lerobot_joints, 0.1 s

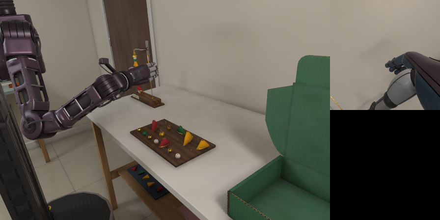R joints -7 27 41 110 99 -60 20, 428 -325 285, 45 88 -14, 89 -42 21, 81, tips 13 -10 103, 18 89 104, 3 89 105, -11 90 102, -24 88 86. Torso joints 712. Base. Camera 110 -1112 458, 42 83 -38, 87 -48 -9
{"j1.pos": -6.8, "j2.pos": 26.6, "j3.pos": 41.4, "j4.pos": 109.9, "j5.pos": 99.3, "j6.pos": -59.6, "j7.pos": 20.1, "grip.pos": 100, "thumb_x.pos": 12.6, "thumb_y.pos": -10.3, "thumb_z.pos": 103.3, "index_x.pos": 17.7, "index_y.pos": 89.0, "index_z.pos": 104.3, "middle_x.pos": 3.3, "middle_y.pos": 88.6, "middle_z.pos": 105.3, "ring_x.pos": -10.5, "ring_y.pos": 89.7, "ring_z.pos": 102.2, "little_x.pos": -23.6, "little_y.pos": 87.8, "little_z.pos": 85.8, "t1.pos": 711.6, "forward.pos": 0.0, "left.pos": 0.0, "turn_left.pos": 0.0}

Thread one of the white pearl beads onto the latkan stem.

{"j1.pos": -6.7, "j2.pos": 26.6, "j3.pos": 41.4, "j4.pos": 109.9, "j5.pos": 99.3, "j6.pos": -59.6, "j7.pos": 20.1, "grip.pos": 83, "thumb_x.pos": 12.5, "thumb_y.pos": -10.3, "thumb_z.pos": 103.3, "index_x.pos": 13.5, "index_y.pos": 89.0, "index_z.pos": 104.3, "middle_x.pos": 3.8, "middle_y.pos": 45.4, "middle_z.pos": 83.3, "ring_x.pos": -9.5, "ring_y.pos": 43.9, "ring_z.pos": 86.3, "little_x.pos": -20.1, "little_y.pos": 55.1, "little_z.pos": 87.4, "t1.pos": 711.6, "forward.pos": 0.0, "left.pos": 0.3, "turn_left.pos": 0.0}
